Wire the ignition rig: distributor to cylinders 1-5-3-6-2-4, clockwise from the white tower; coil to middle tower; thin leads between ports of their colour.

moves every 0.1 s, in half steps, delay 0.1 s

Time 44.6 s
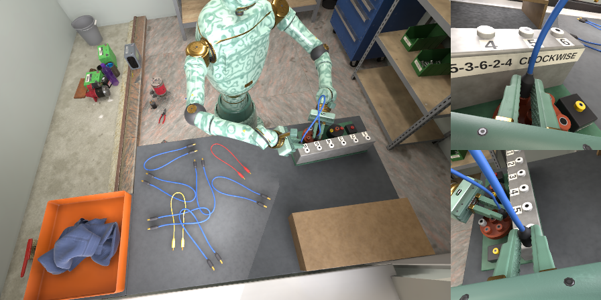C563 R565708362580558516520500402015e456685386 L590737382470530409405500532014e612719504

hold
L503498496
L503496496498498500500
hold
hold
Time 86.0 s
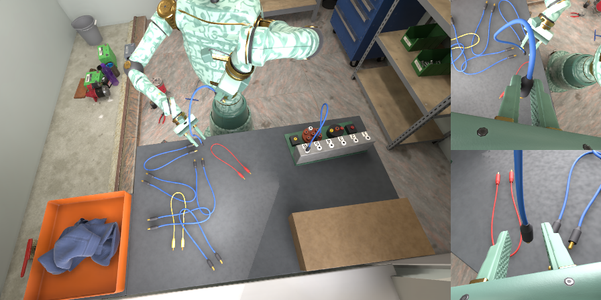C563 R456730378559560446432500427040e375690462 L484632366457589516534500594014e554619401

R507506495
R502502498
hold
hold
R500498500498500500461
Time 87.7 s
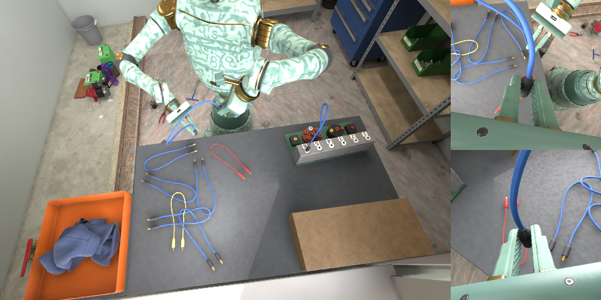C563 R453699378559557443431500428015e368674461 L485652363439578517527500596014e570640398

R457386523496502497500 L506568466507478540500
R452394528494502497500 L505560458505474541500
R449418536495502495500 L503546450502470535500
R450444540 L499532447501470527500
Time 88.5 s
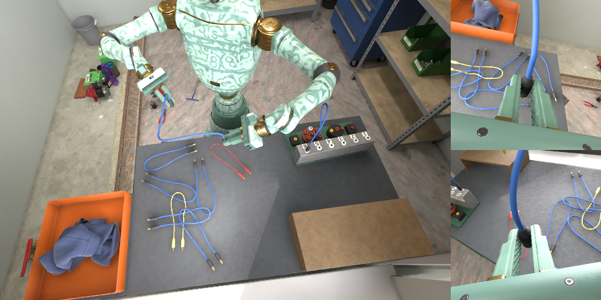C563 R436670390560552439428500430015e356663476 L485669346412547495494500600014e581658402

hold
hold
hold
hold
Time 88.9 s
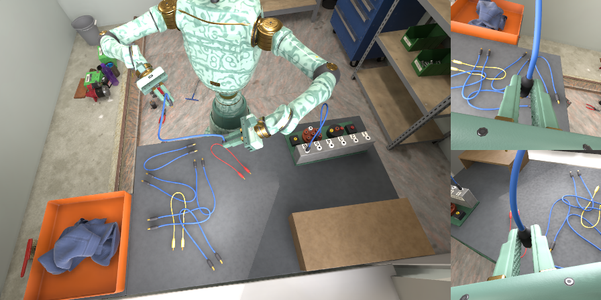C563 R435670391559552439428500431015e356663476 L485670345412547494493500600014e581658402

hold
B499504506
B498511517
B496519529
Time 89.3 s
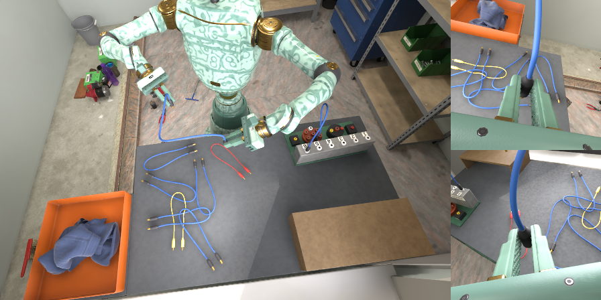C563 R437670390560552439429500430015e356663475 L487670345412547492491500600014e582658403

B494526540
B493532550
B491538558
B490542565
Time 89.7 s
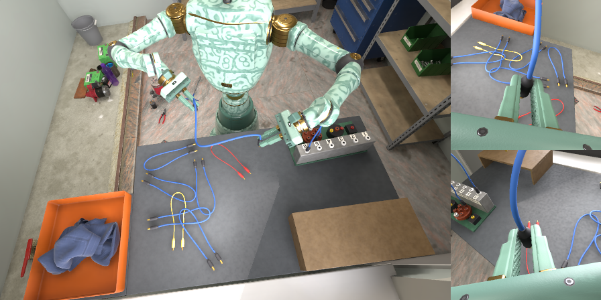C563 R466670383568552448439500421015e371663458 L521670345414547481478500598014e604658413

B489544569
L504498503 B488546572
B488546571
B489545570
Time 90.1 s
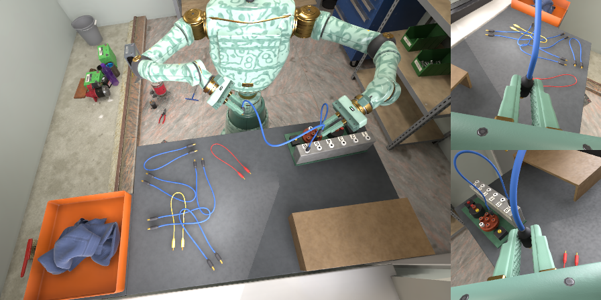C563 R512670379577552464457500409015e402663433 L575670354420547463458500591014e639658437

B490542566
B491539560
B492534552
B493528543
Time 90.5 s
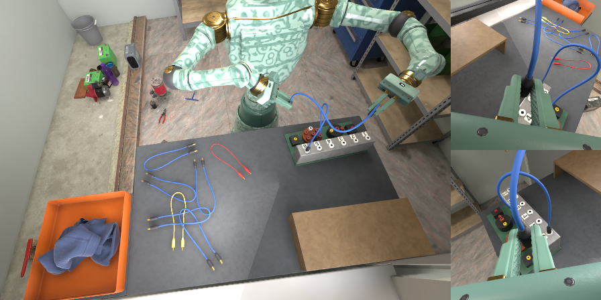C563 R558670385583552481478500403015e444663413 L624670374429546447440500580014e673658474

B495521532
B498513521
hold
hold
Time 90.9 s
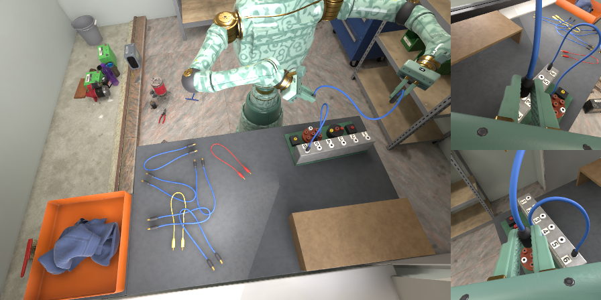C563 R572670390584552486484500401015e456663410 L639670383433546442434500575014e681658485

hold
hold
hold
hold
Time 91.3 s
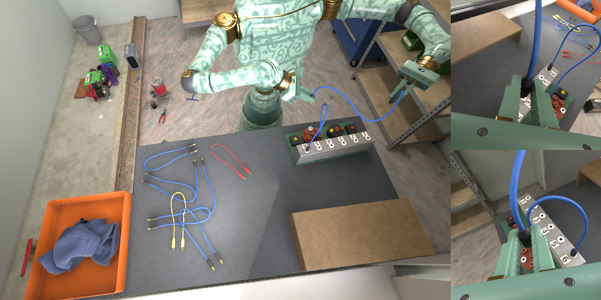C563 R571670389584552486484500401015e456663409 L638670382433547442434500575014e681658485

hold
hold
hold
hold
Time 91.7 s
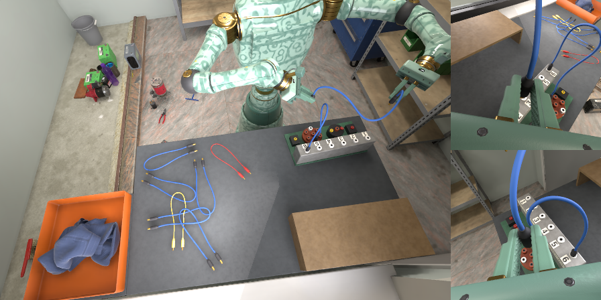C563 R571670389584552486484500401015e456663409 L638670382433547442434500575014e681658485

hold
R500520502 L496518497
R500544502 L491540494
R502568500 L486562489
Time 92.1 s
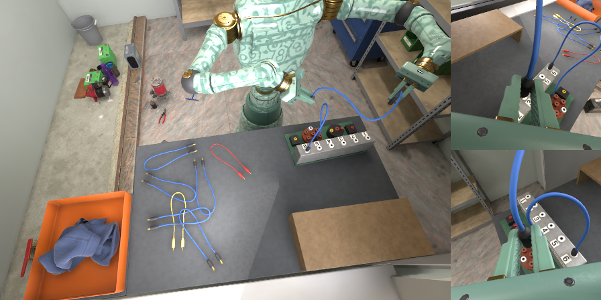C563 R571673389584552486484500401015e456663409 L638673382433547442434500575014e681658485

R504586501500498502500 L482578485
R504598501 L479590482
R504606501 L477596480500498498500
R504608501500500502500 L477598480
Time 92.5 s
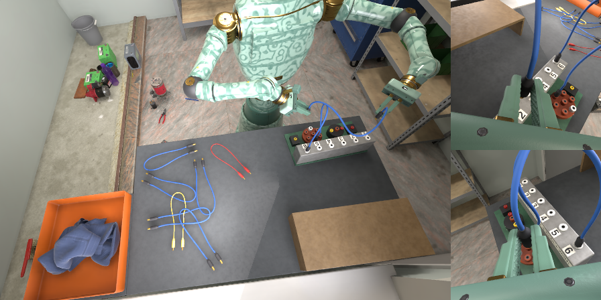C563 R572693389584553487485500401015e455673411 L634690378433547442434500575014e679665483

R504606501 L477596482
R502590500 L480584484
R500574500502500500500 L486568489
R500554502e505518505 L491548494
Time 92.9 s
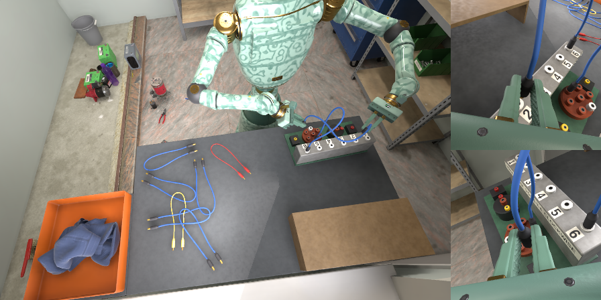C563 R573716388584554488485500401015e457686414 L629712373434547442434500575014e675676477

R500536502 L494532497
R500516500 L498514500
L498504500
L500498500
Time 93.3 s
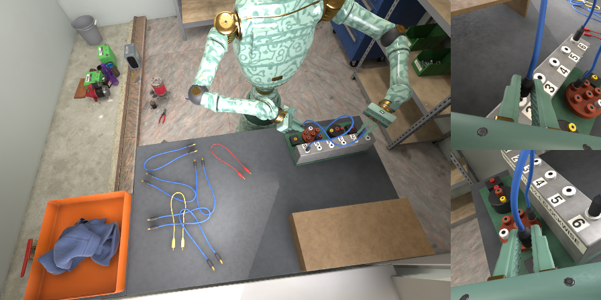C563 R574721388584554488485501401015e457687415 L628716373434547442434500575014e674678476

R500498502
hold
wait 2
L498504500502500498500
L498508500
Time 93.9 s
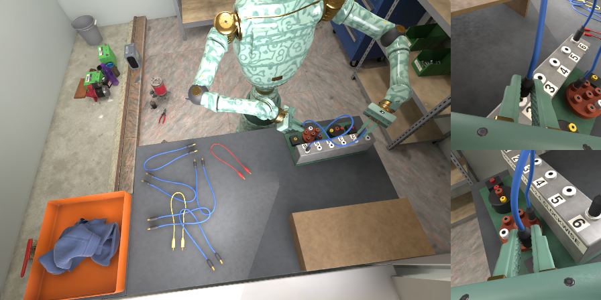C563 R574721388583554488485501401015e457687415 L628716373434547442434500575014e674678476

L498510500502500498500
L500512500
L500510502500500498500
L498510502
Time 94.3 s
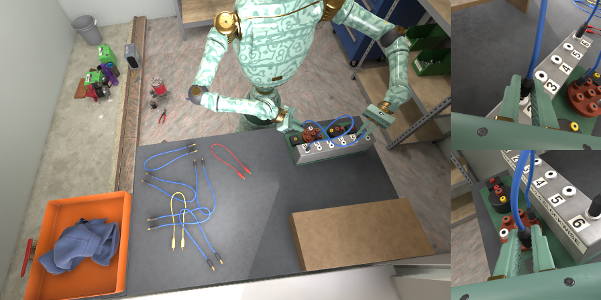C563 R574721388583554488485501401015e457687415 L628719372434549442434500575014e674679475

L500510502
L500510500
L500514502
L502514502502500498500
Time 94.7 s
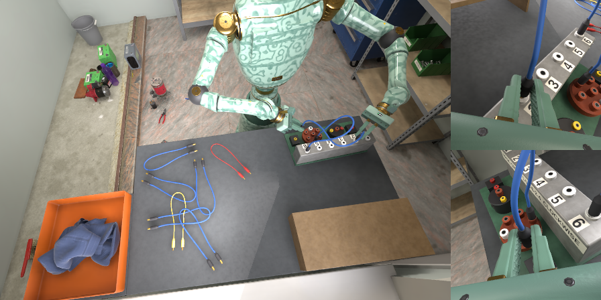C563 R573721388584554488485500401015e457687415 L628721372434548442434500575014e673680475

L502518502
L502522502505500497500e499496494
L502524502505500495500
L502526502
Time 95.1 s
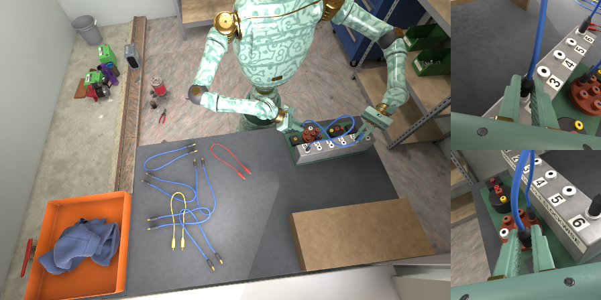C563 R573721388584554488485500401015e457688415 L628722372435549442434500575014e673680475

L502530502507500495500
L502536502507500493500
L504540503507500493500
L504544503509500493500
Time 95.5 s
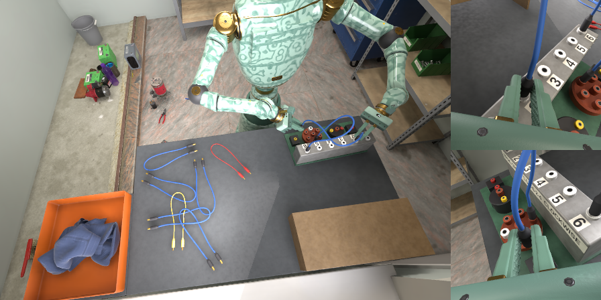C563 R573721389584553487485500401015e457688415 L627722372435549442434501575014e673680474

L503544505
L503546505510500492500
L503552505
L503502496500500500500
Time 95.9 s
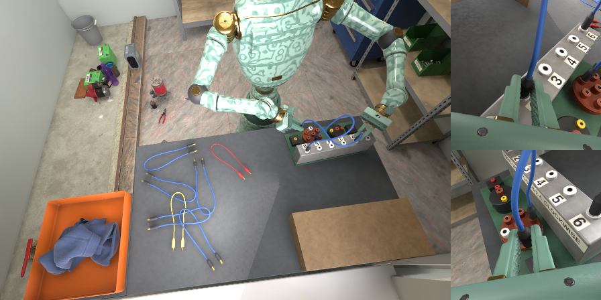C563 R573721389584553487485500401015e457688415 L627723372436550442433501575014e673680474

L503504494
L503504494
hold
hold
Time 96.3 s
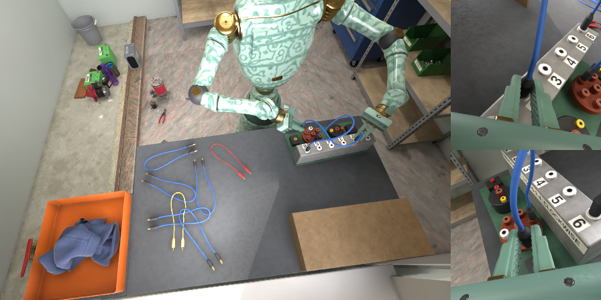C563 R574721388583554488485500401015e457688415 L628723372435549443434500575014e673680474

hold
L503500496498498500500
L503498496
L503496494
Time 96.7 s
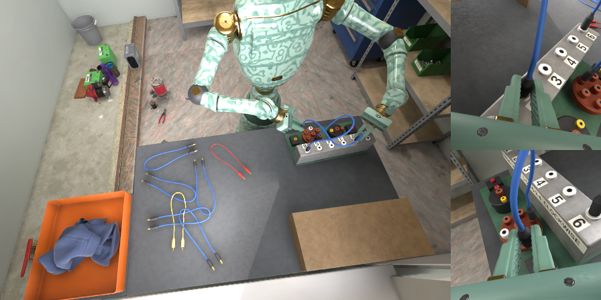C563 R573721388584554488485500401015e457688415 L628723372435549442434500575014e673680474

hold
hold
L500500500500500500500
hold
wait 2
